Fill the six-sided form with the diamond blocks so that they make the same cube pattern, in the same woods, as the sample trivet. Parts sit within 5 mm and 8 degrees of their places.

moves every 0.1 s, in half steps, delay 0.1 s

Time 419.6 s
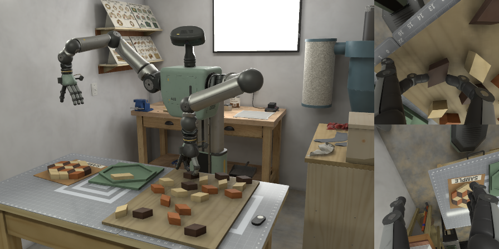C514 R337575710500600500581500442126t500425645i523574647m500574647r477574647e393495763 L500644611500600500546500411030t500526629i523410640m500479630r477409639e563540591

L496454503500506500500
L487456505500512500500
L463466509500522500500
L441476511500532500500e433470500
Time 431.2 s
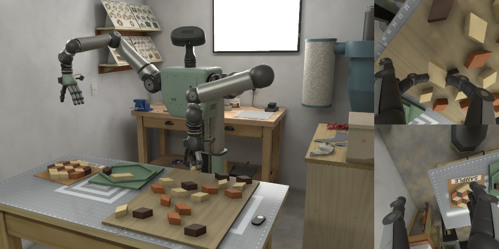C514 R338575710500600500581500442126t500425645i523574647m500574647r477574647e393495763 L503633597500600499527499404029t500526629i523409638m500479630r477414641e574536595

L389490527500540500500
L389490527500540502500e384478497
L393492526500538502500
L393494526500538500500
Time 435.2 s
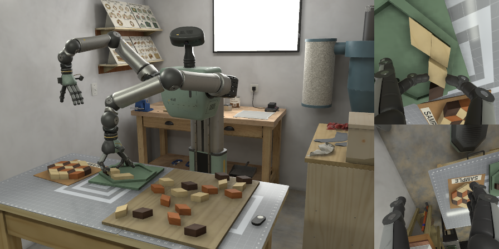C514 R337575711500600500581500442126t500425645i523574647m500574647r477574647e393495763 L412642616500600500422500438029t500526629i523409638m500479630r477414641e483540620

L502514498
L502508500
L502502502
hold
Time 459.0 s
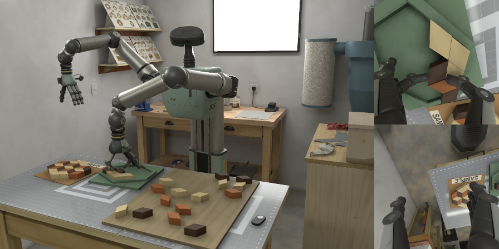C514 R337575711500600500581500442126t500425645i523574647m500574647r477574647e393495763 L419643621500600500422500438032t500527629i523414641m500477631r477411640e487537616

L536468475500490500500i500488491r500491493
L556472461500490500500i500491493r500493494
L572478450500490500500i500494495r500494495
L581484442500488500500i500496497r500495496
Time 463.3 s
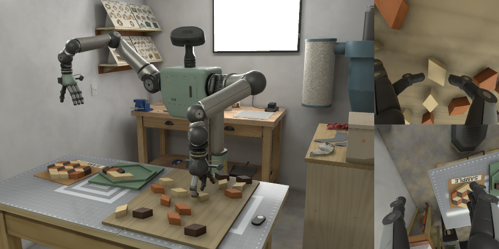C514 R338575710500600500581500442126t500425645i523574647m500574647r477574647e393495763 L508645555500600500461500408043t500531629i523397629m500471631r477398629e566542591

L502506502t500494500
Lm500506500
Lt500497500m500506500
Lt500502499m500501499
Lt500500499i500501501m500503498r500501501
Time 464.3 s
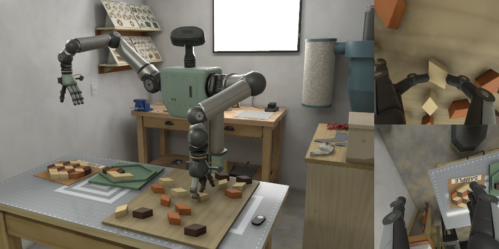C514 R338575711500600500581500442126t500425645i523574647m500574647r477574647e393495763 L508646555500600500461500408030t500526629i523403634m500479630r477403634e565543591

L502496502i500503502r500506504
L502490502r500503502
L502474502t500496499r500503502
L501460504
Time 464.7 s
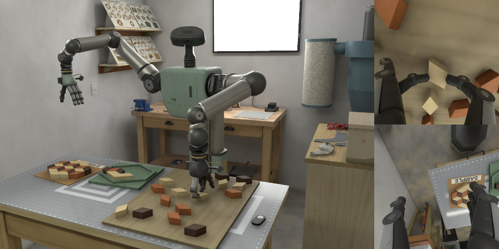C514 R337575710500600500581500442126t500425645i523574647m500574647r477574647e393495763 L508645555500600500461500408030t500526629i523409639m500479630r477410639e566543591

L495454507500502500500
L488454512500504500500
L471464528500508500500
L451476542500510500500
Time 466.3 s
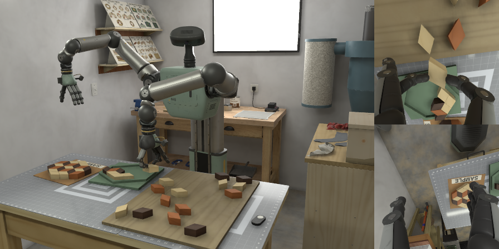C514 R337575711500600500581500442126t500425645i523574647m500574647r477574647e393495763 L455631599500600500437500422029t500526629i523411640m500479631r477412640e524533595

L416502573500510502500e406496544
L416502573500510502500e406488554
L416502573500512500500e407496560
L417504570500512500500e412510561
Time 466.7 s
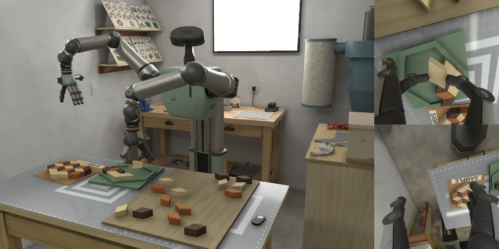C514 R337575711500600500581500442126t500425645i523574647m500574647r477574647e393495763 L436632615500600500431500427029t500526629i523411640m500479631r477412640e504532604

L419508570500512502500e418516562
L428510562500512502500
L442510551500512502500
L457510541500510502500
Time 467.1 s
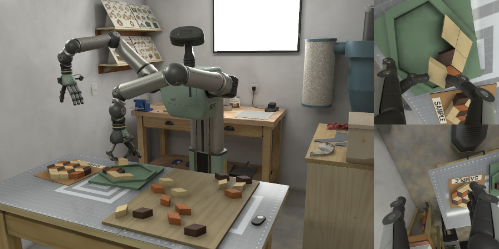C514 R337575711500600500581500442126t500425645i523574647m500574647r477574647e393495763 L418634629500600500425500434029t500526629i523411640m500479631r477412640e487535617

L474508525500506502500
L486506515500504502500
hold
hold
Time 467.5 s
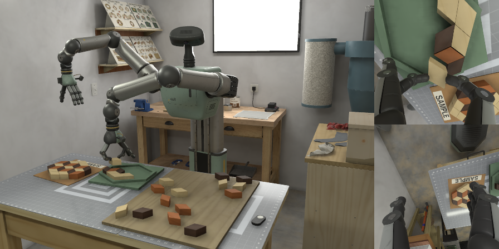C514 R337575711500600500581500442126t500425645i523574647m500574647r477574647e393495763 L410636636500600501421500438029t500526629i523411640m500479631r477412640e480537624

hold
hold
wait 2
L504498499
L506498499
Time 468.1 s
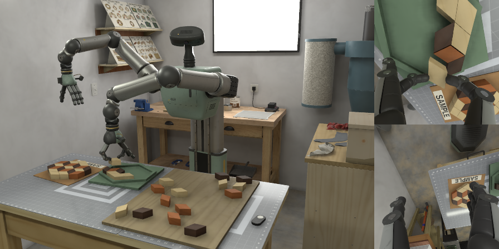C514 R337575711500600500581500442126t500425645i523574647m500574647r477574647e393495763 L410636636500600501421500439029t500526629i523411640m500479631r477412640e480537624

hold
hold
hold
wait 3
L502504500498498498500
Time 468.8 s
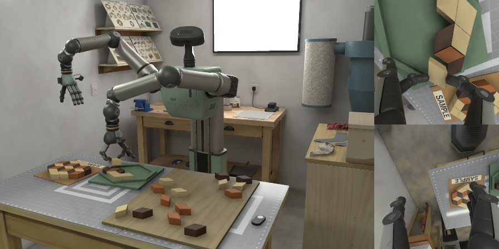C514 R337575711500600500581500442126t500425645i523574647m500574647r477574647e393495763 L410636636500600501421500439029t500526629i523411640m500479631r477412640e480537624

L500508498
L500508500498498498500
L502506500
L504510499
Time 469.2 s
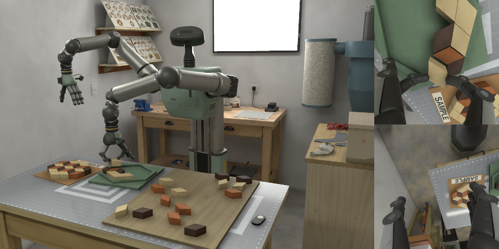C514 R337575711500600500581500442126t500425645i523574647m500574647r477574647e393495763 L410638635501600499422500438029t500526629i523411640m500479631r477412640e479538626

L504514499
L504514499
L504512497
L504514499
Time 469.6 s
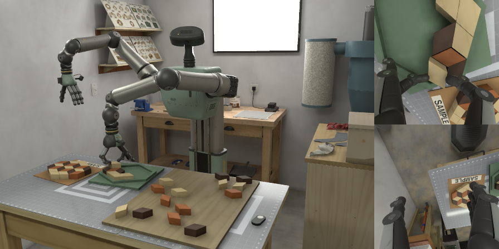C514 R337575711500600500581500442126t500425645i523574647m500574647r477574647e393495763 L410641635501600499422500437029t500526629i523411640m500479631r477412640e478540626

L504516499
L502512500
L500506498
L500502498
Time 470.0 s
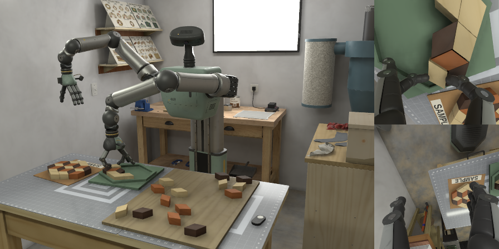C514 R337575711500600500581500442126t500425645i523574647m500574647r477574647e393495763 L410644635501600499422500437029t500526629i523411640m500479631r477412640e478542626

hold
hold
hold
L504498499t500498499i500498499m500503499
Lt500500499i500499500m500501500
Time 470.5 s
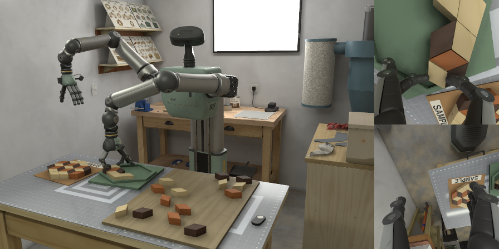C514 R337575711500600500581500442126t500425645i523574647m500574647r477574647e393495763 L409644634501600499422500437029t500526629i523411640m500479631r477412640e478543626

L502498500t500501500m500499500
L502494500
L506486499t500502500m500498500
L511478496t500504500i500494496m500495500r500494496
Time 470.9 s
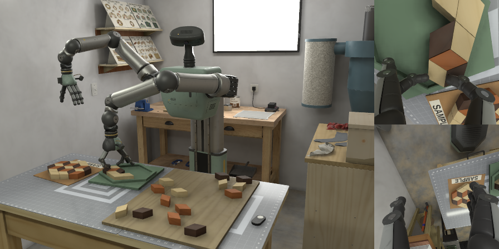C514 R337575711500600500581500442126t500425645i523574647m500574647r477574647e393495763 L409644634501600499422500437031t500526629i523412641m500478631r477412640e478543626

L521472484500502500500t500506500i500491493m500493500r500490493
L532468466500504500500t500504500i500493495r500490493
L547472445500504500500i500490492r500492494
L560478430500506500500r500495496
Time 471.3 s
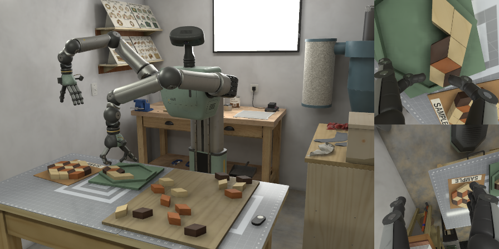C514 R337575711500600500581500442126t500425645i523574647m500574647r477574647e393495763 L414638629501600499421500439042t500531629i523406637m500472631r477403634e482539622

L569486420502506500500i500493494r500496496
L573488413502504500500
L575490413500504500500i500498498r500497498e561482456
L572492415500506500500r500498498e559480465
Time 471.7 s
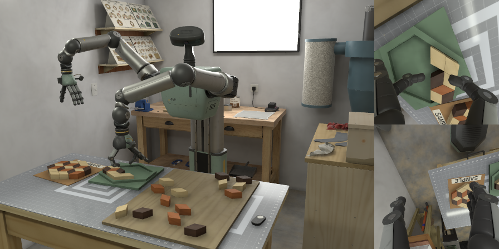C514 R337575710500600500581500442126t500425645i523574647m500574647r477574647e393495763 L428635611501600500419500442043t500532629i523399630m500471631r477401632e495534610

L572492415500506500500r500497497e559486467
L574494415500506500500i500498498
L573496413i500497497
L575498411500504498500
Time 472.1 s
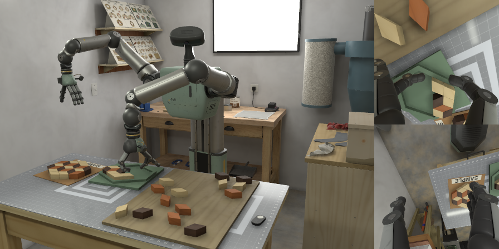C514 R337575711500600500581500442126t500425645i523574647m500574647r477574647e393495763 L443634592500600499416500446043t500532629i523400631m500471631r477398629e510531602

L571498413500506500500
L571498413500506500500e551514476
L574500415500504500500e547518479
L574502415500504500500e541520482
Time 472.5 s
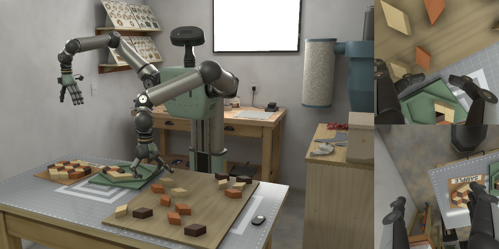C514 R337575711500600500581500442126t500425645i523574647m500574647r477574647e393495763 L458634573500600500414500449043t500532629i523400631m500471631r477398629e522531596

L573502413500506500500e536526483
L574504415500506500500
L572504415500504500500
L572506415500504500500e515528491
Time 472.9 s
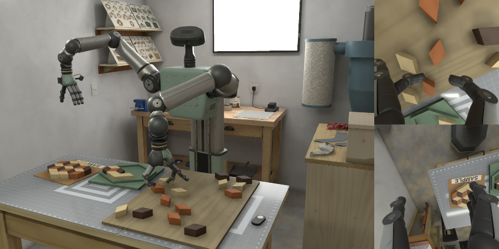C514 R337575711500600500581500442126t500425645i523574647m500574647r477574647e393495763 L473635554500600500412500452043t500532629i523400631m500471631r477398629e532535593

L570510418500506500500
L565512425
L552512440498504500500e489532496
L541512456498504500500e487534496
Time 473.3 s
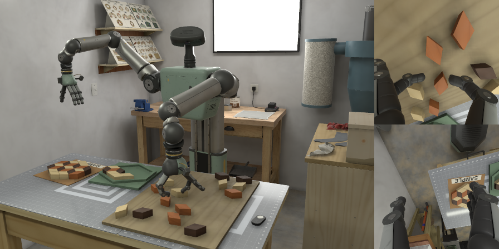C514 R337575710500600500581500442126t500425645i523574647m500574647r477574647e393495763 L487637536500600501410500455043t500532629i523400631m500471631r477398629e534540591

L527512473498504500500
L516508487
L509504496
hold
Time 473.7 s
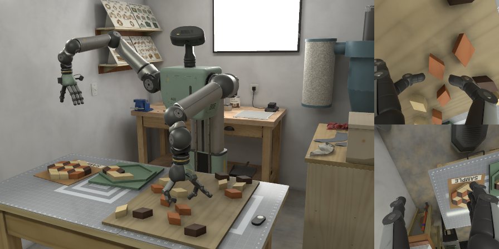C514 R337575710500600500581500442126t500425645i523574647m500574647r477574647e393495763 L492640531500600500409500458043t500532629i523400631m500471631r477398629e534545590

L500498502
hold
hold
hold
hold
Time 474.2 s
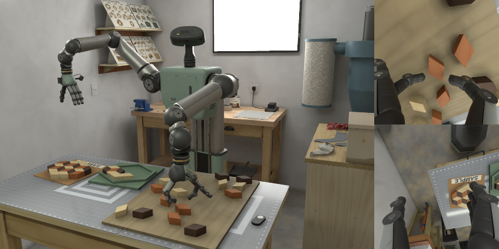C514 R337575711500600500581500442126t500425645i523574647m500574647r477574647e393495763 L492640531500600500409500458043t500532629i523400631m500471631r477398629e534545590

hold
hold
hold
L503498504
hold
L503500504
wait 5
L503510504
L505524503502502498500
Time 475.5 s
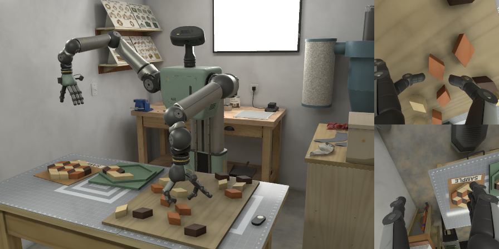C514 R337575711500600500581500442126t500425645i523574647m500574647r477574647e393495763 L492640531500600500409500458043t500532629i523400631m500471631r477398629e534545590

L505528503
L502522502t500497500i500498498m500502500
L502512502t500494500m500505500
Lt500494500m500505500
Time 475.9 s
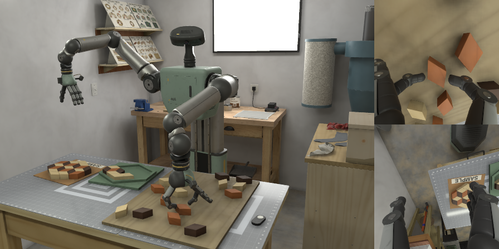C514 R337575710500600500581500442126t500425645i523574647m500574647r477574647e393495763 L492646531501600501409501458041t500530629i523400631m500472631r477398629e532548590

L505500503m500505500
Lt500497500m500505500
Lt500497500m500505500
Lt500502500m500501500
Lt500500499i500499499m500504498r500503502
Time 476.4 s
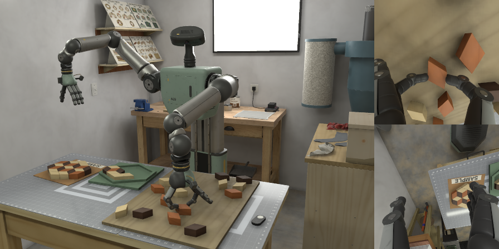C514 R337575711500600500581500442126t500425645i523574647m500574647r477574647e393495763 L492646531501600500409501458031t500526629i523400632m500477631r477398629e532549590

Li500502502m500505497r500506505
Lt500497499i500504503m500506498r500506505
Li500504503m500504499r500506505
Li500504503r500506505
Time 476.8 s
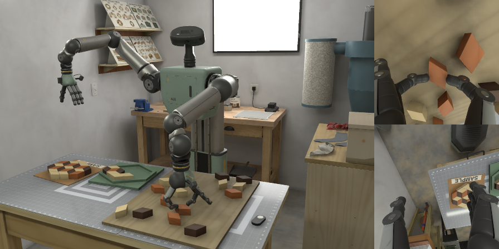C514 R337575711500600500581500442126t500425645i523574647m500574647r477574647e393495763 L492646531501600500409501458030t500526629i523404635m500479630r477403634e532549590

L502496502i500505504r500507505
L502490502t500497499i500505503r500507504
L503474504t500496499i500503502m500504499r500505503
L503460506r500505503
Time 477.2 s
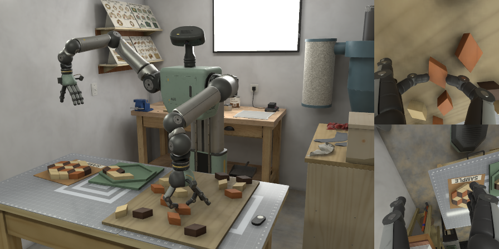C514 R337575710500600500581500442126t500425645i523574647m500574647r477574647e393495763 L492645531501600501409501458030t500526629i523410639m500479630r477411639e532548590

L499454508500496502500i500503501m500505499
L493454516500490502500
L480464534500480500500
L467476551500472500500i500503502
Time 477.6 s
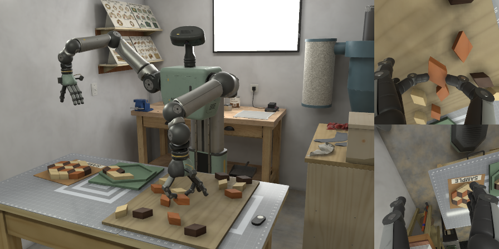C514 R338575711500600500581500442126t500425645i523574647m500574647r477574647e393495763 L491635533500600500411500454029t500526629i523413640m500479631r477415642e534543590

L452484570500468500500
L444486582500468500500
L441488586500468500500e489488504
L439490589500466500500e479486506
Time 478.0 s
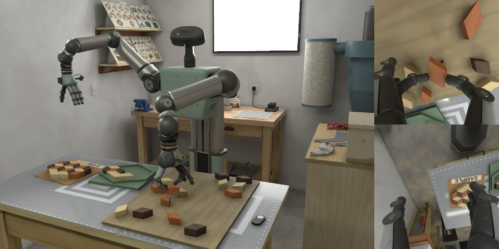C514 R337575711500600500581500442126t500425645i523574647m500574647r477574647e393495763 L480632548500600500425500434029t500526629i523415642m500479631r477415642e537540591

L437492589500466500500e469480510
L437494587500468502500e465488509
L439496587500468502500e461498507
L439498589500468500500e454492513
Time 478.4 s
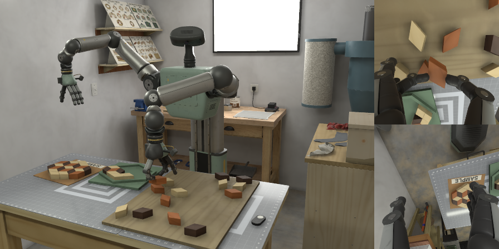C514 R337575711500600500581500442126t500425645i523574647m500574647r477574647e393495763 L465631567500600500443500418029t500526629i523415642m500479631r477415642e533536592

L439498589500468500500e448492516
L439500587500466502500e446498516
L439502587502466502500e441492521
L439502587502468502500e437496524
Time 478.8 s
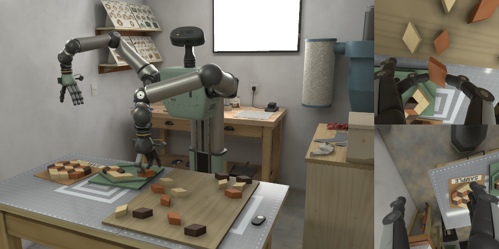C514 R337575711500600500581500442126t500425645i523574647m500574647r477574647e393495763 L452631586500600500466500406029t500526629i523415642m500479631r477415642e523535595

L439502587500468502500
L441506588500468502500
L444510584500466502500e433500535
L449512575500468500500
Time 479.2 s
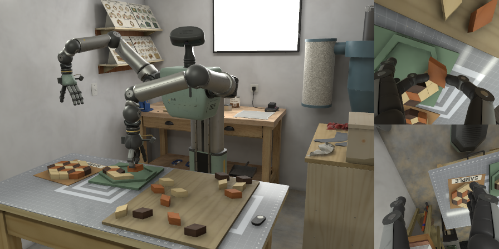C514 R337575711500600500581500442126t500425645i523574647m500574647r477574647e393495763 L438633605500600500489500401029t500526629i523415642m500479631r477415642e510535600

L459510563500470500500
L469512551500472502500
L481508530500480502500
L491506516500490502500
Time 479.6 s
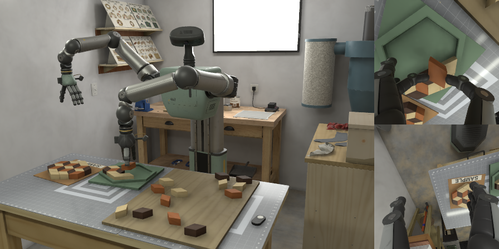C514 R337575711500600500581500442126t500425645i523574647m500574647r477574647e393495763 L429635618500600500511500401029t500526629i523415642m500479631r477415642e499537606

L499504506500496502500
hold
L502498502500500500500
hold
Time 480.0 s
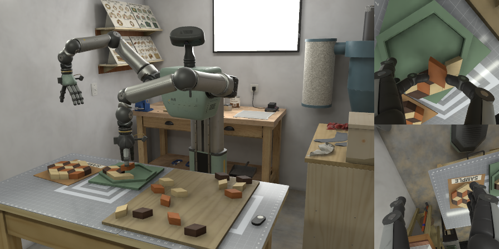C514 R337575711500600500581500442126t500425645i523574647m500574647r477574647e393495763 L428636619499600500514500401029t500526629i523415642m500479631r477415642e497539607

hold
L504498499
hold
L506498497
hold
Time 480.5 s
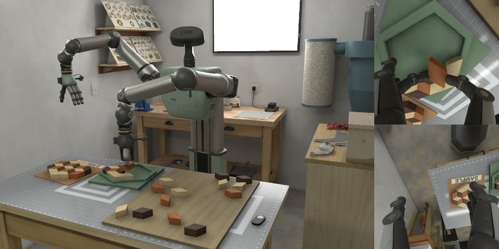C514 R337575711500600500581500442126t500425645i523574647m500574647r477574647e393495763 L428636619499600500514500401029t500526629i523415642m500479631r477415642e497538607

hold
hold
hold
hold
L504498499
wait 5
L503498504
hold
